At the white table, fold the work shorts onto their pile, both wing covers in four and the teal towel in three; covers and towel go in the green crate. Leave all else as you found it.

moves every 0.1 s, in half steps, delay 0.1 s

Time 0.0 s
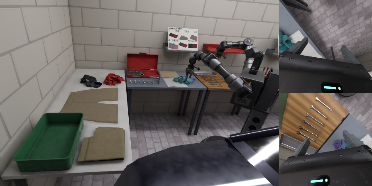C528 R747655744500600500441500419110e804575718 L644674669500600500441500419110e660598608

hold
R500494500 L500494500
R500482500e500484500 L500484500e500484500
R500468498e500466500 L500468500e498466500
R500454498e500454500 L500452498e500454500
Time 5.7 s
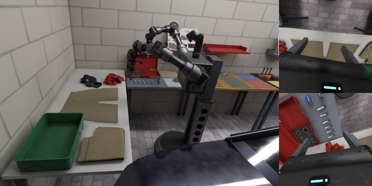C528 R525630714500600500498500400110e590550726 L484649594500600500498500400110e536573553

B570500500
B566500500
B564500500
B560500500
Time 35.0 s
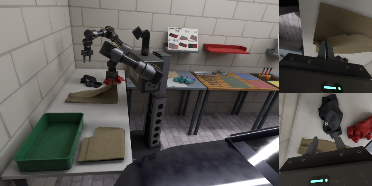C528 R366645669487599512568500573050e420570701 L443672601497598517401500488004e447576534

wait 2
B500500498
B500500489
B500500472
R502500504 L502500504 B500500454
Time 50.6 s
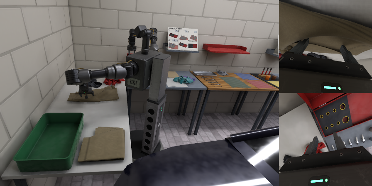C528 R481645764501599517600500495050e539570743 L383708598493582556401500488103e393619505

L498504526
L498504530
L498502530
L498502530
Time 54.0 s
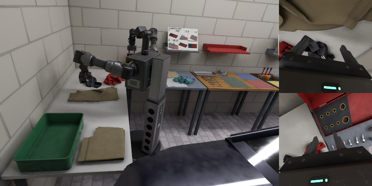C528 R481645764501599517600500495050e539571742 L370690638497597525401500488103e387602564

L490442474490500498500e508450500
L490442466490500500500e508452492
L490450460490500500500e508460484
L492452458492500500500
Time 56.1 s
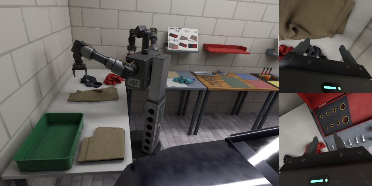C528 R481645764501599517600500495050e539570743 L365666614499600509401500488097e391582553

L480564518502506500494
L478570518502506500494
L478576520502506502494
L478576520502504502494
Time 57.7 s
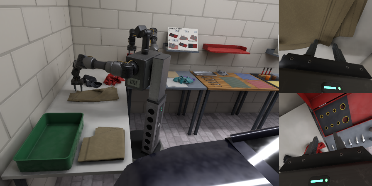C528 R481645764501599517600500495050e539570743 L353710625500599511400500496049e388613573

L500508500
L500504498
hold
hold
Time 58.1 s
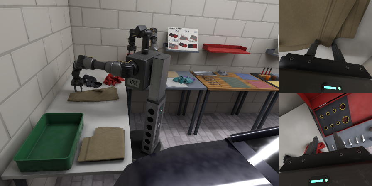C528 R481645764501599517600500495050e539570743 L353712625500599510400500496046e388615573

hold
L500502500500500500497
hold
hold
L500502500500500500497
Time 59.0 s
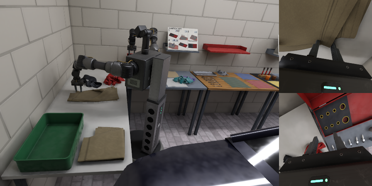C528 R481645764501599517600500495050e539570743 L353711625500599511400501496038e388615573

hold
L500500500500500500497
hold
L498502500500500500497
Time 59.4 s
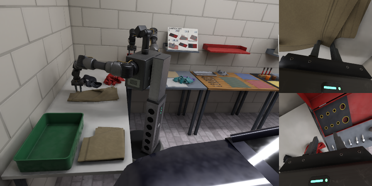C528 R481645764501599517600500495050e539570743 L353711625500599510400500496032e388615573

hold
L500502500500500502497
hold
L498500500500500500497
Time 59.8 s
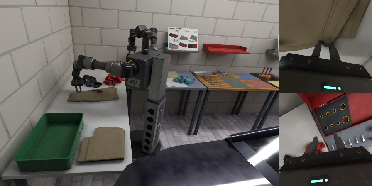C528 R481645764501599517600500495050e539570743 L353712625499599510400500496026e388615573

hold
L498502500500500500497
hold
L500502498500500500497
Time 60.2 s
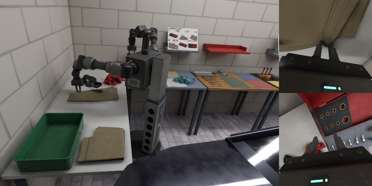C528 R481645764501599517600500495050e539570743 L353712625500599510400500496021e388615573

hold
L500502500500500500497
hold
L498502500500500502497
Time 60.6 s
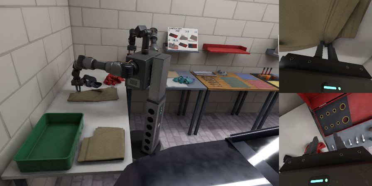C528 R481645764501599517600500495050e539570743 L353712625500599510400500496016e388615573

hold
L498502500500500500497
hold
L500502500500500500497
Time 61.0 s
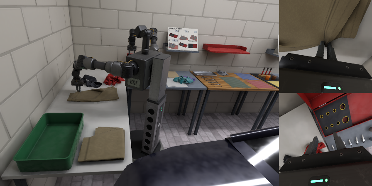C528 R481645764501599517600500495050e539570743 L353712625500599510400500496011e388615573

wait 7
L498504500
hold
hold
hold
hold
L498496498500500500497
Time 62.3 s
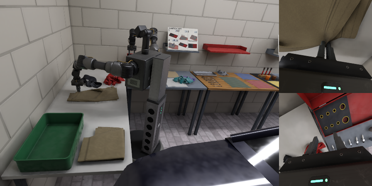C528 R481645764501599517600500495050e539570743 L353711625500599510400500496007e388615573

L496488496
L494478494
L494470492
L492462488500498500500
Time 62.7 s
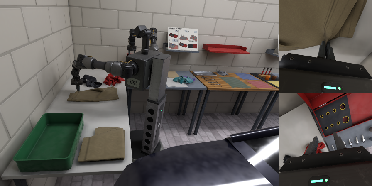C528 R480645764501599517600500495050e539570743 L352708624500599510400500496004e388613572

L490460484500496500500
L488462478500496500500
L488466476500496500500
L488470474500496500500
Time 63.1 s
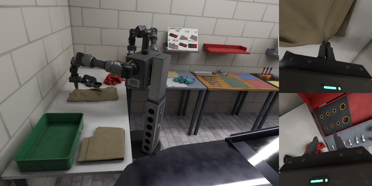C528 R481645764501599517600500495050e539570743 L350700620499599510400500494004e387608568

L490474476
L492480480500498500500
L494488484500498500500
hold
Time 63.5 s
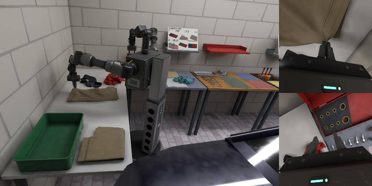C528 R481645764501599517600500495050e539570743 L349695615499599510400500492004e387604563

hold
hold
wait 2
L496504498500498500500
L494512496
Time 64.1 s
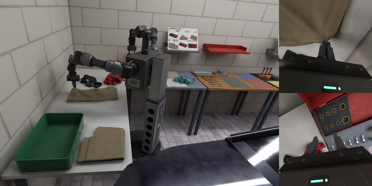C528 R481645764501599517600500495050e539570743 L348695615499599510400500491004e386603562

L490522494500498500500
L488530494500496500500
L488536496500496500500
L490538500
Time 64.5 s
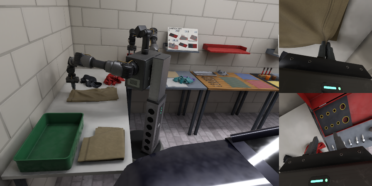C528 R481645764501599517600500495050e539570743 L346700613499599510401500489004e386607563

L492536502500498502500
L492532504
L494526504
L496518502
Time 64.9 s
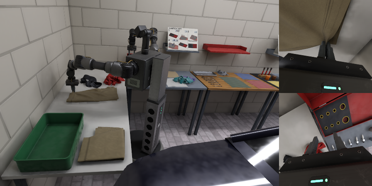C528 R481645764501599517600500495050e539570743 L344708614498599510401500488004e386613566

hold
L500502500
hold
hold
L496500500500500498540
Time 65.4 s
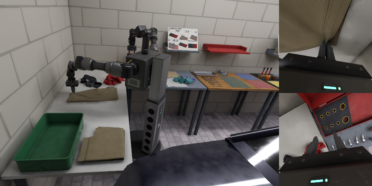C528 R481645764501599517600500495050e539570743 L344709614498599510401499488004e387615567

L492498500500500498540
L490496500500500500540
L490494498500500502540
L494488498500500500540
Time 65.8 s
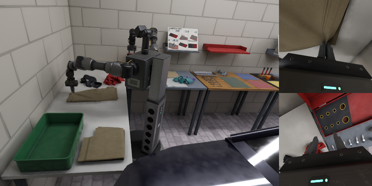C528 R481645764501599517600500495050e539570743 L342709614499599510401500488004e387615568

L498480498500500500540
L500468500500500500540
L502458500500500500536
L508448500498500500500
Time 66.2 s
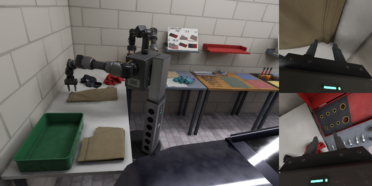C528 R480645764501599517600500495050e539570743 L342704614499599510401500488056e387612568

L516440496496500500500
L530434494494500498500e504440488
L548434490492500498500e504436478
L562434488490500498500
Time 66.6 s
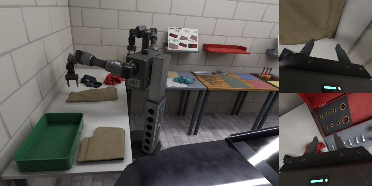C528 R480645764501599517600500495050e539570743 L346691613499600507401500488070e387603565

L572434486492500498500
L576436484492500498500
L576438484490500498500
L576438484490500498500e518440488
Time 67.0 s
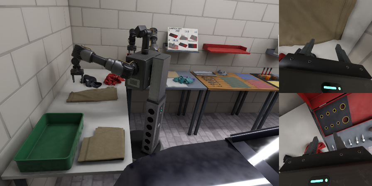C528 R481645764501599517600500495050e539570743 L362677610499600501401499488070e388591558

L576438484490500498500e524432494
L576442482488500498500e526434498
L572448482488500498500e528436502
L566456484490500496500e526446502
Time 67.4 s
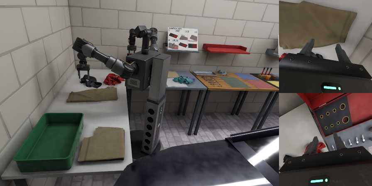C528 R481645764501599517600500495050e539570743 L377665607500600494401499488070e393577555

L558462486492500496500e522460500
L548470488494500498500e520466502
L540476490494500498500e522464504
L530484492e518472504
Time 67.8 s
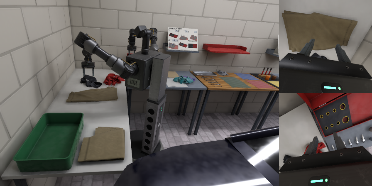C528 R481645764501599517600500495050e539570743 L389657605501599488401499487070e398567555

L522488494496500498500e510484502
L512494496
hold
hold
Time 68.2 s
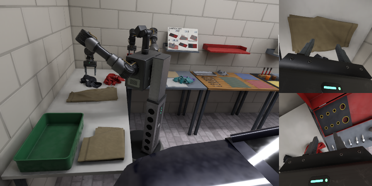C528 R481645764501599517600500495050e539570743 L393655604502599486401500488070e400563556

hold
R492500490500500500519 L502500498
R480500480 L502502496
R466500468498498500500 L502504494502500500500
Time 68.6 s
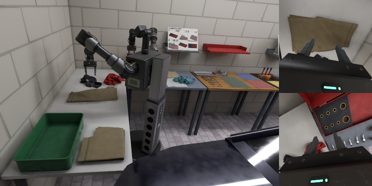C528 R479645763501599517600500495050e538570743 L393655604502599486401500488070e400563556

R456500458 L502506494
R446500444498498500500 L504508492502500500500
R438502436498498500500 L506508490
R432506430498496500500e434482478 L508510490502500500500
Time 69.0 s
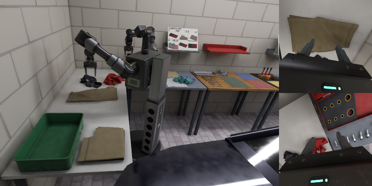C528 R470646753501599516600499496069e530567741 L394656602502599487401500487070e399564554

R428508428 L508514490
R430508426496498500500 L506516488502500500500
R430510426496496500500 L508516488504500500500
R432514426496496502500 L508518490
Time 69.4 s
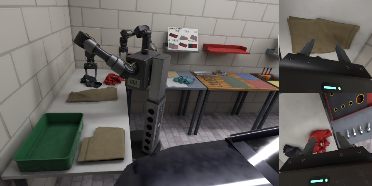C528 R455647737501599514600499498069e515565736 L395659600501599489401500487070e398566551

R434514424e430496468 L508520490502500500500
R436516424496498500500e430498464 L508522490
R436518424496496500500e428504462 L508524488502500500500
R436520424e430510462 L506526488
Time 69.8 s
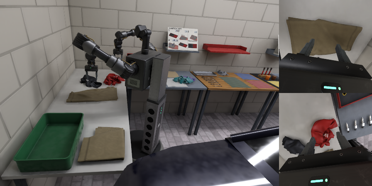C528 R441651720501599512600499500069e500564728 L397664598501599490401500487070e397568548

R438522422498496502500e432512460 L508526488502500500500
R440524420496496502500e432514456 L508528490504500500500
R442524422496496500500 L508530488
R444528420496496500500 L508532488502500500500
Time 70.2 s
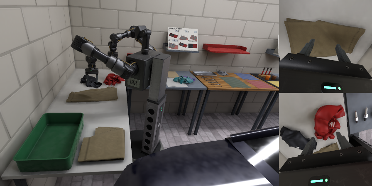C528 R428656704500599510600500503069e485566719 L399670595501600492401500487070e395572546

R444530418496496502500 L508534488502500500500
R448532418496496502500 L510534490504500500500
R452534420496496500500 L510536490
R456538418498496500500 L510538488502500502500e490522496
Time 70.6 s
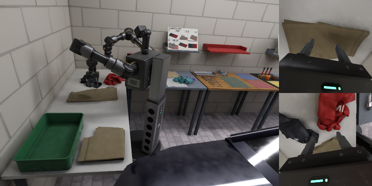C528 R417662686500600508600500506069e471572708 L401677593501600494401500487070e392577544

R456542418496496500500 L508540488504500502500e492522498
R460552422 L508542490
R464560428496498502500 L508544490
R468568432496496502500e460548450 L508544492502500500500
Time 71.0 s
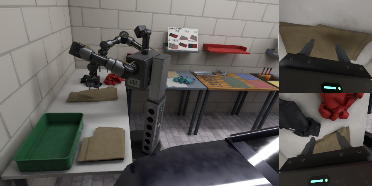C528 R409672669500600506600499508069e460580696 L402686591500600496401500487070e390583544

R472572436 L508544492504500500500
R476574438496498500500 L508546492e486548492
R478576440496498500500 L508548492502500500500e484558490
R480578444496498500500 L506548494502500500500
